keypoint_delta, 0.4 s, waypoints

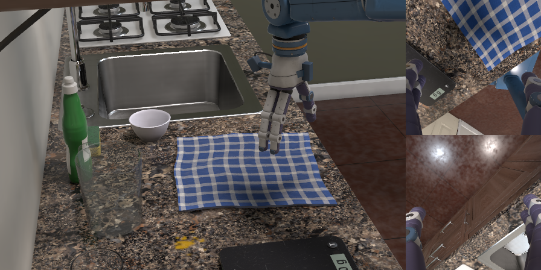R 361 528 1776, 0 100 0, -60 0 -80, 126, tips 0 -75 146, 12 74 147, -12 74 147. L 144 564 1096, 4 100 -5, 60 1 80, 126, tips 0 75 145, 12 -74 147, -12 -74 147. Camera 733, -1 46 89, 100 3 0

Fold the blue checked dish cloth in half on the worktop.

R500500500 L503509503498500479510500514t500488500i500512500m500512500
